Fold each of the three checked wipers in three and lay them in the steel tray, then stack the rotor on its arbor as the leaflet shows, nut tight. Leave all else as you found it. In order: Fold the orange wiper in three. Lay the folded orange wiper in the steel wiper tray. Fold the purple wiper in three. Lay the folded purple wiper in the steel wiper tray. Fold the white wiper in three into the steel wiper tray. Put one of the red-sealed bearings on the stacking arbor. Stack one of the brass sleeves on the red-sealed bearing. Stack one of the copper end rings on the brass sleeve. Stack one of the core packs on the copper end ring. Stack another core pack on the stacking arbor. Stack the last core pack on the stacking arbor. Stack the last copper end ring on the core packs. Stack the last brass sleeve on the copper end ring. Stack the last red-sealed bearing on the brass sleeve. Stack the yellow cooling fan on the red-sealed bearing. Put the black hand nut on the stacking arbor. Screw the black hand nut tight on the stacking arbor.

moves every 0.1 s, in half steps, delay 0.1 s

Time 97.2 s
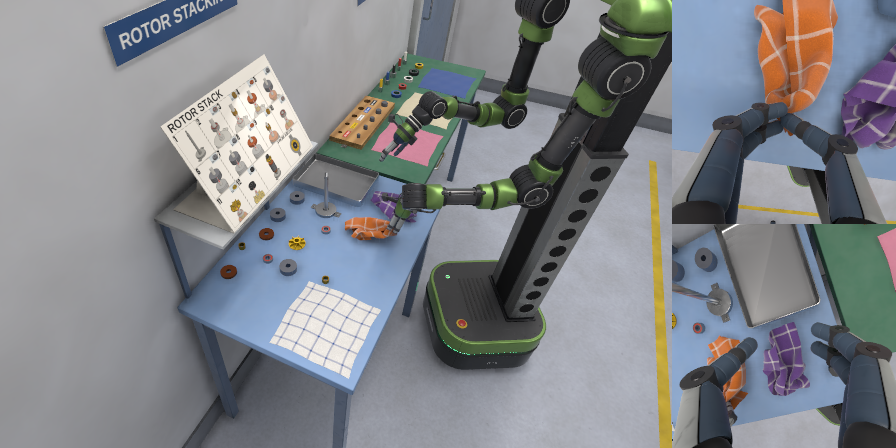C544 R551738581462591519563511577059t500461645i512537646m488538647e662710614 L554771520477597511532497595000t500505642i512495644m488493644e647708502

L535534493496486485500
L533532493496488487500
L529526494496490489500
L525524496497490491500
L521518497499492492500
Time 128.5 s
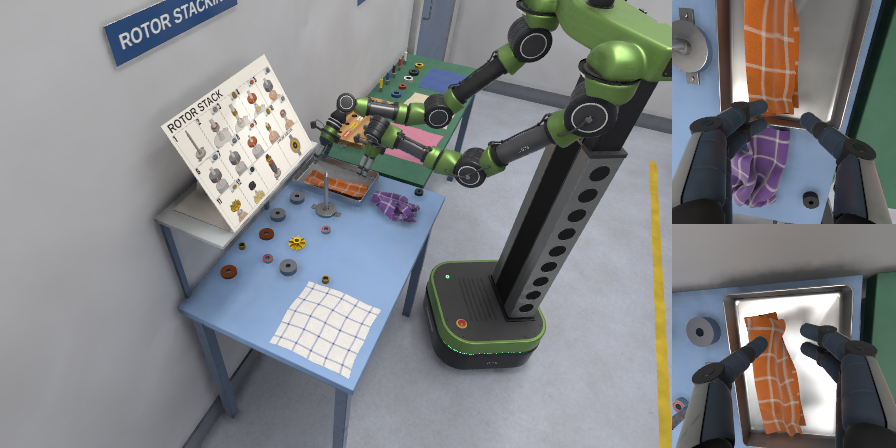C544 R487763611468595504540509591036t500473646i512526647m488526647e599715618 L533763590476597501542510590037t500528646i512474647m488474647e615716532

R541454472512504504500i500503500 L549454443515502510500t500503500i500497500
R536464475510504504500 L543464448511502510500
R527474480508502503500 L533474459507502507500
R518486487 L520486475i500499500
L512494488502500500500
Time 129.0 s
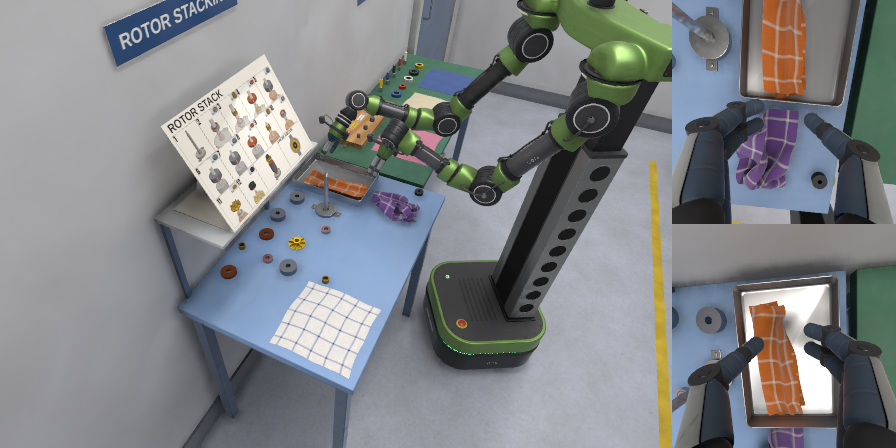C544 R494755606465593512542504591044t500469646i512530647m488530647e606720614 L541755580468594510542504590044t500531646i512470647m488470647e626726523

hold
R502498498
L502498498
hold
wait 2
R500500498 L500500500
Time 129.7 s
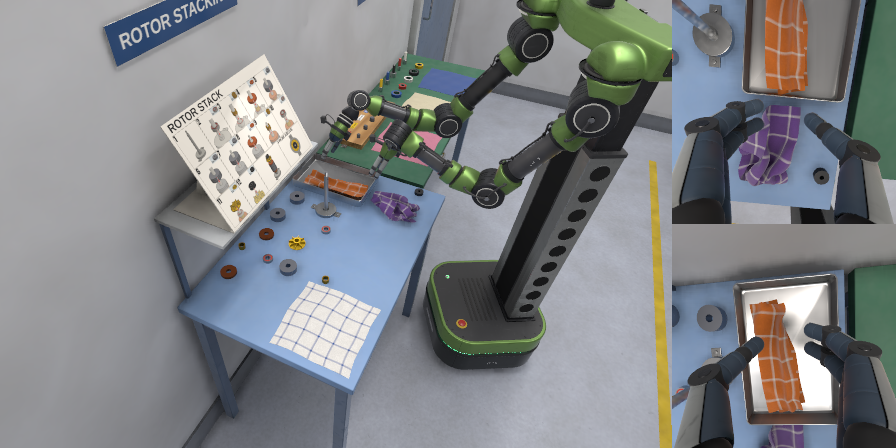C544 R495754606465593513542503591044t500469646i512530647m488530647e607721614 L542754579468594511542504591045t500531646i512470647m488470647e627727522

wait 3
R502498500
hold
hold
R500500498 L503498496
R499502496t500501500i500499500m500499500
R493506495500500498500 L503498492502500502500
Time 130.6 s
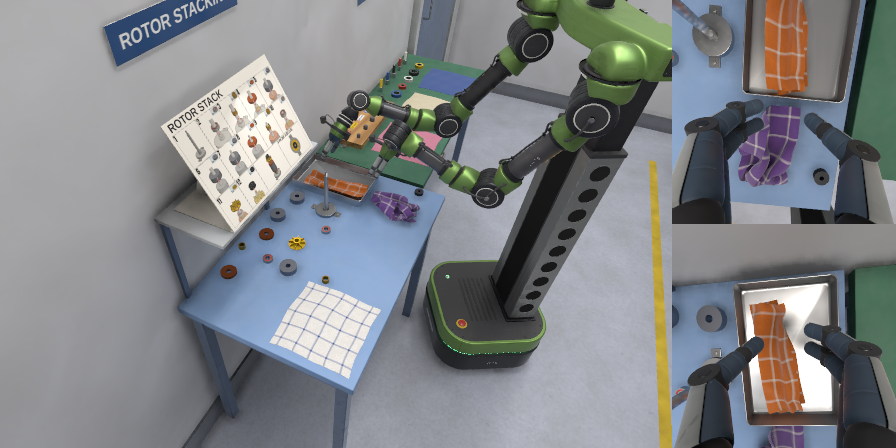C544 R495754606465593513542503591044t500469646i512530647m488530647e607721614 L542754579468594511542504591045t500531646i512470647m488470647e627727522

R487510492i500498499 L504498490
R481516491499500496500t500502500m500498500 L504500486504498503500
R478520488499500496500t500503500i500497500m500497500 L505498483
R472526487499500494500t500505499i500497500m500496499 L506498477504498503500
R470530487499500494500m500496499 L507498471
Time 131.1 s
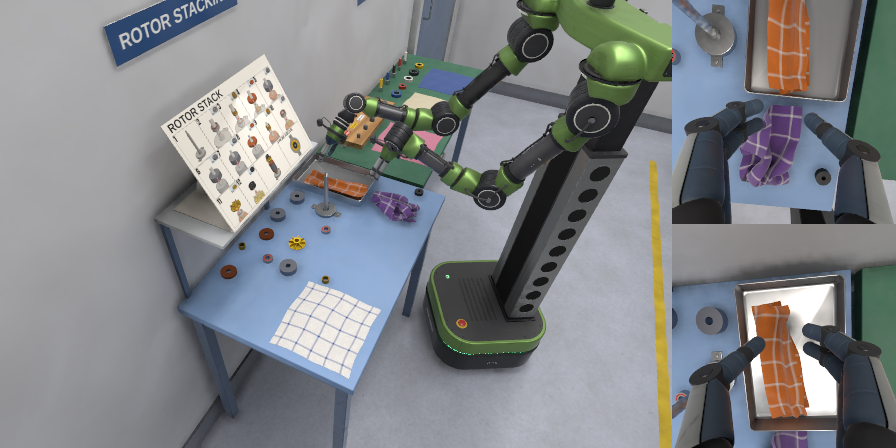C544 R492757604467593513542503591040t500471646i512528646m488528647e604719614 L542754577467594512542503591045t500531646i512470647m488470647e629728521

R466534487499500494500t500505499i500497499m500496499 L508498465504500503500
R468538487497502491500t500510497i500492498m500492498 L510500461506500503500
R470542487497502491500t500501500i500499500m500499500 L511498457506498503500
R473544490497502491500t500506498i500494499m500495499 L511498455506498503500
R481544493499500492500t500499502i500499501m500500501 L511498453506498503500
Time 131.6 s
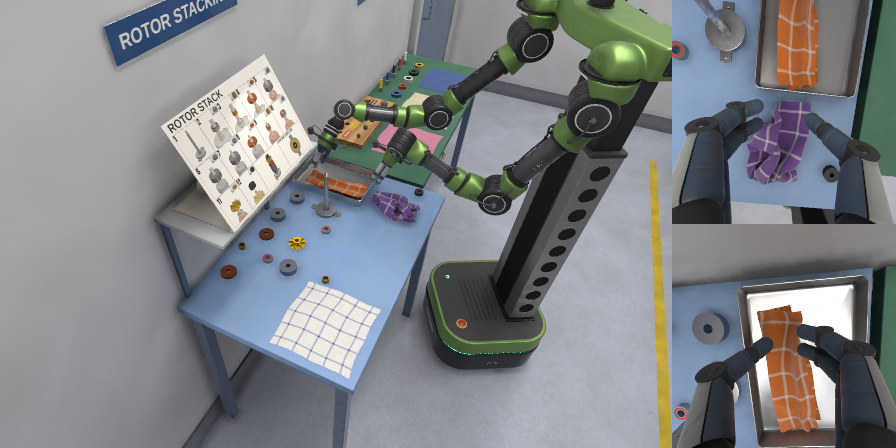C544 R485765602472595512543501590024t500480644i512522645m488521645e595711613 L543754571465593515541501591045t500531646i512470647m488470647e632730517

R486544498499500494500t500501502i500497501m500497501 L512498451505498505500
R492546501499500496500t500500501i500499500m500499500 L512498447505498505500
R493550503499500496500t500508497i500493498m500493498 L513498443505496507500
R497550504t500502500i500499500m500499500 L513498441507496507500
R499544504t500505499i500497500m500497500 L514496439507496507500
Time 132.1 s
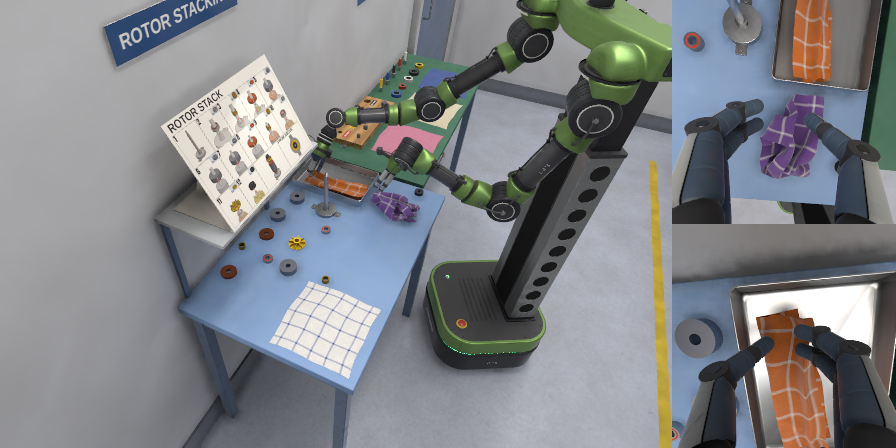C544 R481775601477597511543500590019t500482644i512518646m488518645e587702612 L545754561462591518540499592045t500531646i512470647m488470647e638732512

R503532505t500498501i500501501m500502501 L514496439507496507500
R507518509498500500500t500497501i500501501m500501501 L514496439505496507500
R512508516 L512496439505496509500
R517502523 L512498439505496509500
R520500527 L511498441505496507500
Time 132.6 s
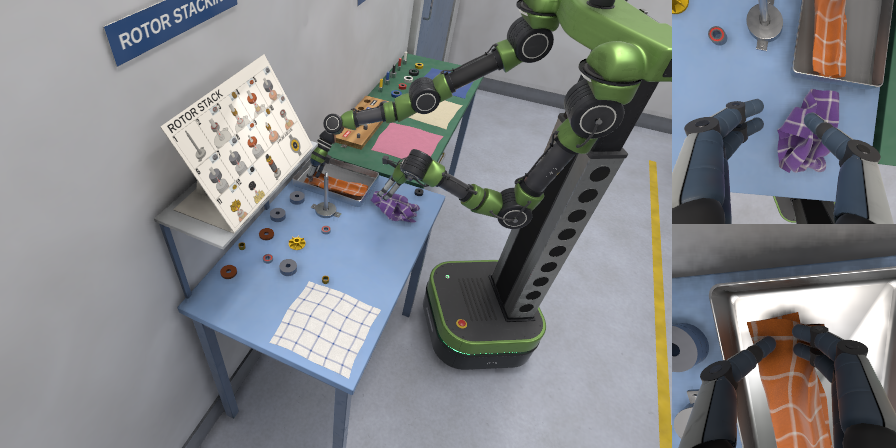C544 R481781603478597510543500590019t500482645i512518646m488518646e582696613 L547753549457588521537496593045t500531646i512470647m488470647e645735507

R520498529 L511498441505496507500
R520498529 L511496441505496507500
R519498531 L512498439505496507500
R521498532m500501500 L510498439507496507500
R521498532m500502501 L512498439507496507500
